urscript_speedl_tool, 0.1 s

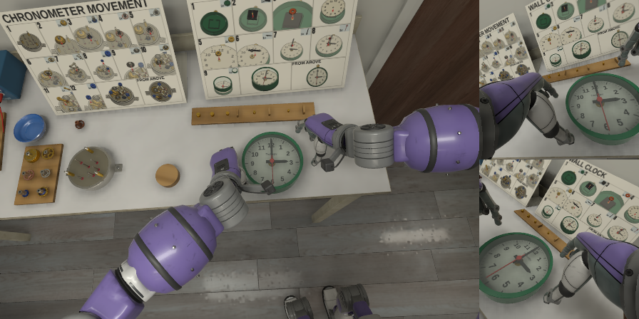R 117 694 272, -19 98 -7, -36 0 93, 55, tips 15 -1 124, 15 94 125, 6 44 74, -10 40 66. L -54 694 209, 19 98 8, 35 0 -94, 55, tips 15 1 124, 15 -95 126, 6 -44 74, -10 -41 66. Base. Camera 777, -7 94 32, 100 8 0

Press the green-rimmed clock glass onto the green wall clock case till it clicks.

speedl(in_tool([-0.101, -0.145, -0.117, -0.01, -0.26, 0.00]), a=5) # right
rq_move(124) # right
set_thumb([0.000, 0.021, 0.005]) # right
set_index([0.000, -0.025, 0.005]) # right
set_middle([0.000, 0.000, 0.000]) # right
set_ring([0.000, 0.000, 0.000]) # right
speedl(in_tool([-0.131, 0.079, -0.126, -0.01, -0.28, 0.00]), a=5) # left
rq_move(119) # left
set_thumb([-0.001, -0.018, 0.006]) # left
set_index([0.000, 0.020, 0.005]) # left
set_middle([0.000, 0.000, -0.016]) # left
set_ring([0.000, 0.000, 0.000]) # left
set_base([0.000, 0.000, 0.00])
